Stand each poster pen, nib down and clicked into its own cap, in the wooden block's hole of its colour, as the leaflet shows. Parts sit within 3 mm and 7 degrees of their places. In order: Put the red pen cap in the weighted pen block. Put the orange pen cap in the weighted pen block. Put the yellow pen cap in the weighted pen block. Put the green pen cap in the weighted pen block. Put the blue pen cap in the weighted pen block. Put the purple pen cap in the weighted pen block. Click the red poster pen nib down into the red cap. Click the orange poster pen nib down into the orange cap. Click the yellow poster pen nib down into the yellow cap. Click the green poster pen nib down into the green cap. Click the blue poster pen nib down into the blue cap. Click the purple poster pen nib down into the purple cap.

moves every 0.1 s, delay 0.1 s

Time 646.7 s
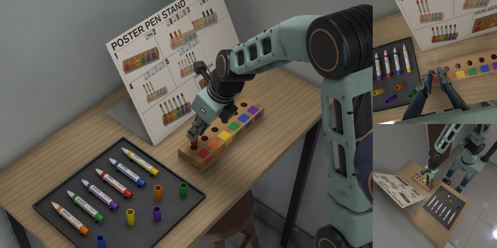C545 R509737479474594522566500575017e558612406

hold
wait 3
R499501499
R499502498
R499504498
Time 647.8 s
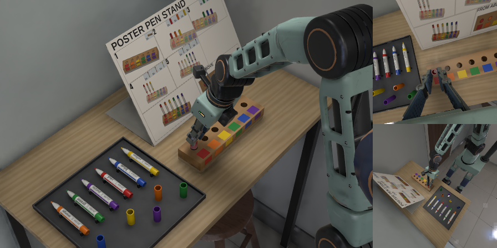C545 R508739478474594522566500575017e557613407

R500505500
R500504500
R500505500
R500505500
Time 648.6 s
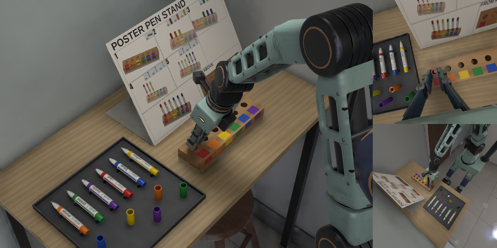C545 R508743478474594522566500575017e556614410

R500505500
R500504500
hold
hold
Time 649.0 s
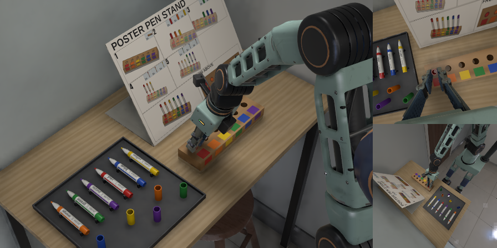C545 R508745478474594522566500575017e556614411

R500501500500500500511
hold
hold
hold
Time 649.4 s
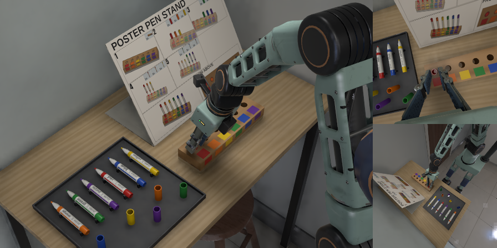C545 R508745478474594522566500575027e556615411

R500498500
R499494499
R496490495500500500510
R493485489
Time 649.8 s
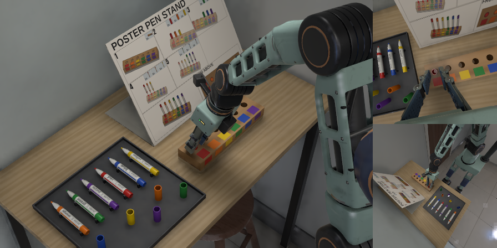C545 R508744477474594522566500575028e556614409

R488483480
R481482471
R476486465
R474491460
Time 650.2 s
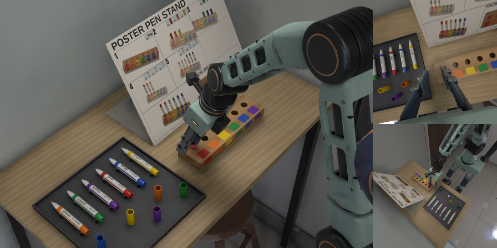C545 R503737470474594523566500575038e556611401

R474497459
R474503461
R478507467
R484509477
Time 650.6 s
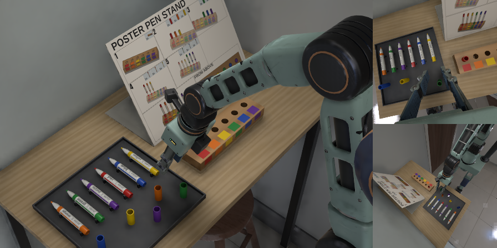C545 R492736453474594523566500575038e554608392

R491509485
R496507493
R499504498
hold
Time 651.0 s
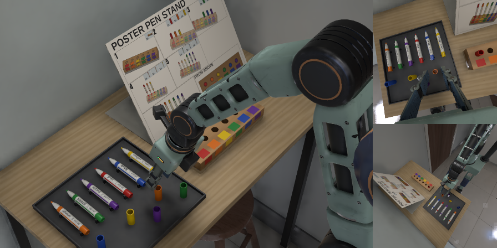C545 R487739446475594523566500575038e550609391

hold
hold
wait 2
R500504500
R499509500
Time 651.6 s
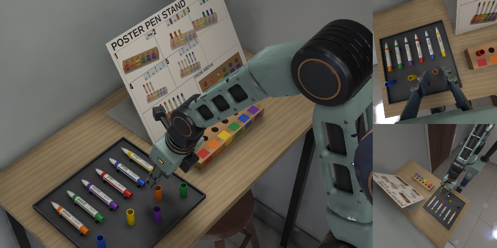C545 R487740446474594523566500575038e550609391

R499516500
R500519499
R501517499
R501511500
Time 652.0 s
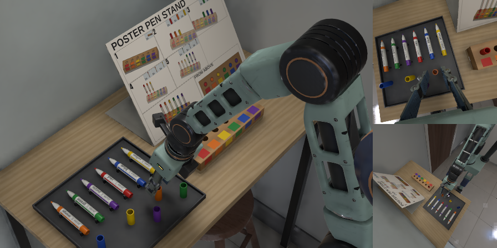C545 R487746445474594523566500575038e546611394

R500506500
hold
R500500500
R501499500500500500462
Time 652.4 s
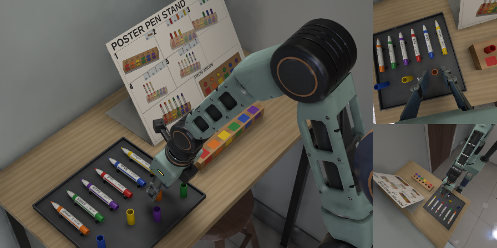C545 R487749445474594523566500575038e544612395

hold
R500500500
hold
hold
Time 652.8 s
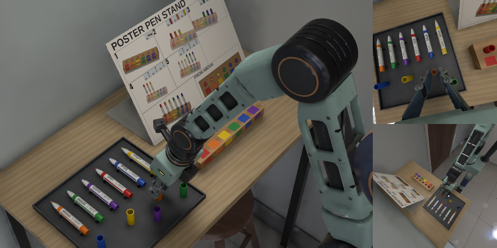C545 R487749445474594523566500575017e544612395

hold
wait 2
R500496500
R500490501
R502482503
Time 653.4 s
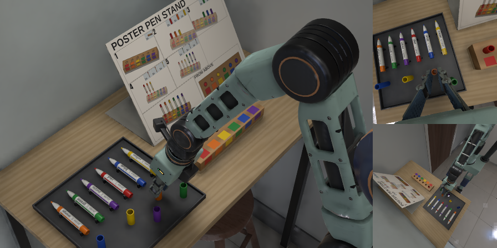C545 R487747445474594523566500575017e545612395

R505476507
R511473516
R518473526
R523477534
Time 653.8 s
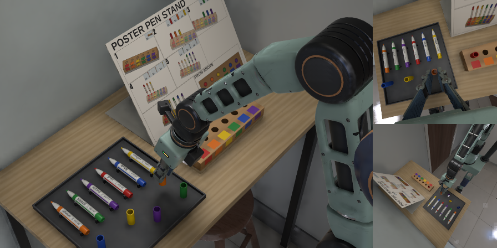C545 R490737450474594523566500575017e552609392

R527481539
R528487541
R530491542
R530496542
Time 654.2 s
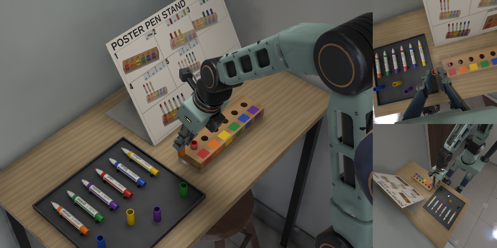C545 R504729469474594522566501575017e559608396

R529500541
R524507534
R518512526
R511515516
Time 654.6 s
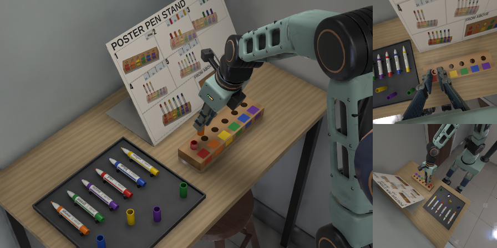C545 R514732484474594522566501575017e560611405

R505515507
R501512501
R500507500
R500503500
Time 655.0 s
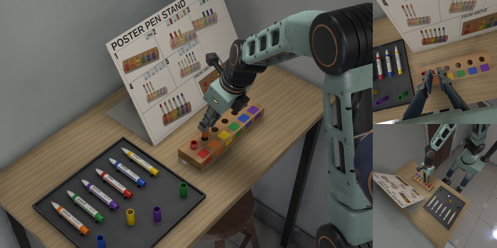C545 R515737486474594522566500575017e560613409

hold
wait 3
R500501500
R499503500
R499505500
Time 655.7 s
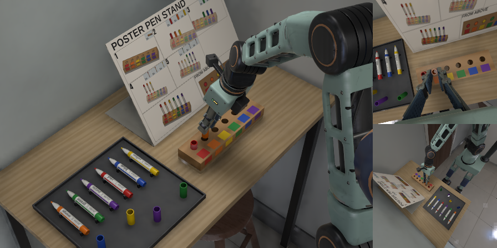C545 R515737486474594522566500575017e559613409

R499505500
R500505500
R500506500
R500506500
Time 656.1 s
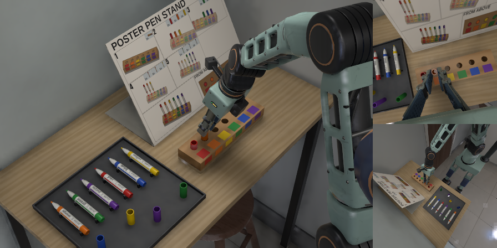C545 R515740486474594522566500575017e559614411

R500505500
R500505500
R500506500
R500506500
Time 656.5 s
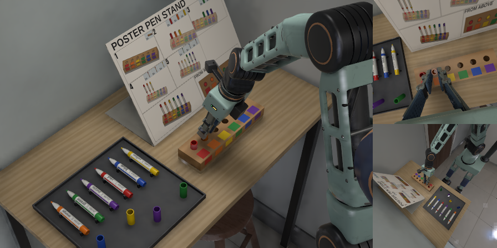C545 R515742486474594522566500575017e559615413

R500506499
R500506499
R500505500
R500504501
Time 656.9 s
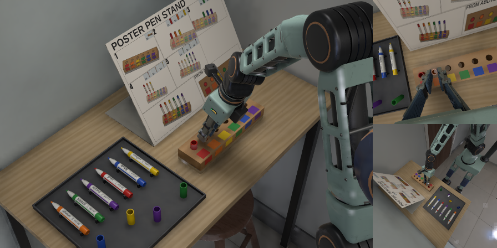C545 R515745486474594522566500575017e558616414

R500502500
hold
hold
R500501500500500500511
hold
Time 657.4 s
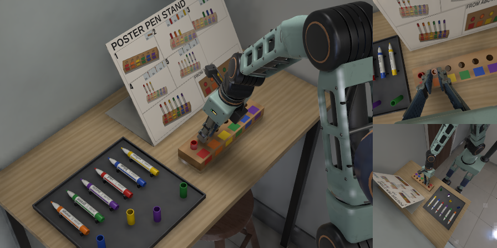C545 R515745486474594523566500575017e559616414

R500501500
hold
R500498500
R500494500
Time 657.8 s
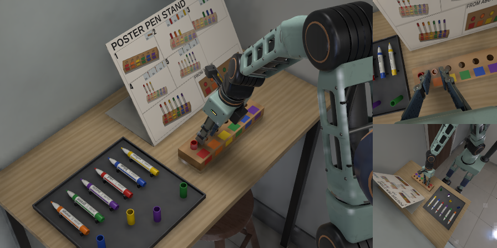C545 R515745486474594523566500575028e559616414

R498489497500500500510
R494484492
R488484484
R482488476
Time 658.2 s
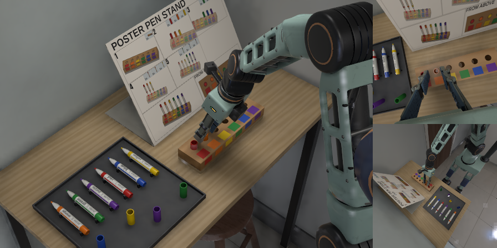C545 R513740483474594523566500575038e558613409

R476493468
R470496461
R469499458
R468500458
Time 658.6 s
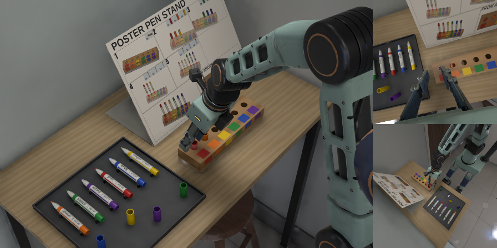C545 R504737471474594523566500575038e556611401

R469500458
R470500460
R470500459
R468500458
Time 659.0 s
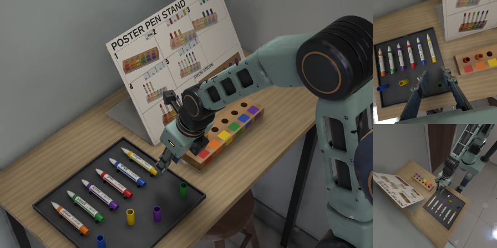C545 R490737453474594523566500575038e552609392

R469500458499500500500
R472501462
R475503467
R481505475
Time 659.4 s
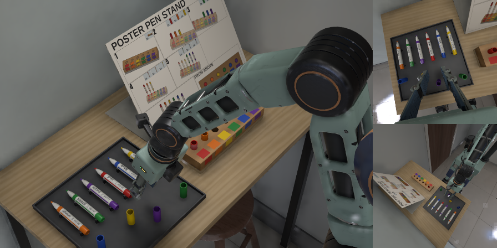C545 R476737434475594523566500575038e545609384

R489506485
R495505493
R499504498
hold
